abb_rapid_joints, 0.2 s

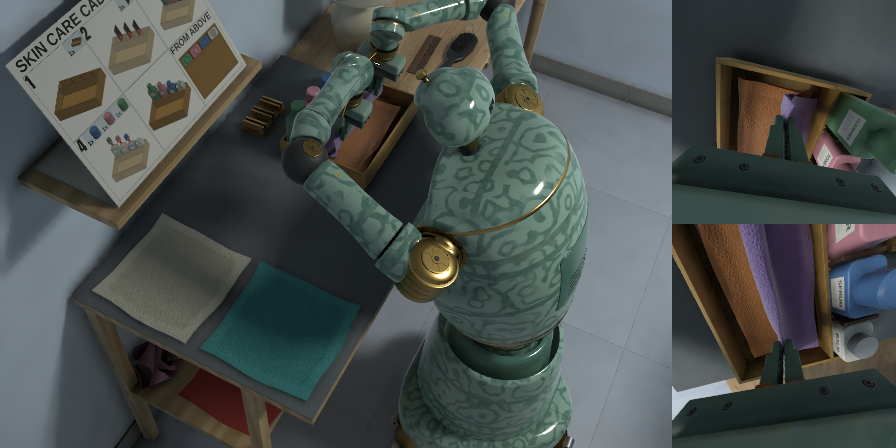R joints 133 63 -100 120 -116 109 -69, 507 -280 96, 11 1 -99, 99 1 11, 5. L joints 130 -5 -95 83 135 -102 29, 508 -103 98, 12 -1 -99, 99 0 12, 4. Torso joints 124. Base. Camera -99 1081 1481, 28 -54 -79, -88 -47 1
T_ROB_R: MoveAbsJ [133.2,62.8,-100.1,120.1,-116.4,109.2,-68.9], vmax, fine, tool0;
T_ROB_R: g_MoveTo 4.8;
T_ROB_L: MoveAbsJ [129.9,-5.1,-95.5,83.2,134.8,-101.9,28.9], vmax, fine, tool0;
T_ROB_L: g_MoveTo 4.4;
Set_torso [124.2];
Set_base [0.0,0.0,0.0];

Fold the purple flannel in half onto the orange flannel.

T_ROB_R: MoveAbsJ [132.0,65.2,-99.8,124.9,-118.4,107.0,-65.4], vmax, fine, tool0;
T_ROB_R: g_MoveTo 0.0;
T_ROB_L: MoveAbsJ [129.9,-4.8,-96.3,87.7,131.2,-99.4,31.9], vmax, fine, tool0;
T_ROB_L: g_MoveTo 0.0;
Set_base [0.0,-0.1,0.0];
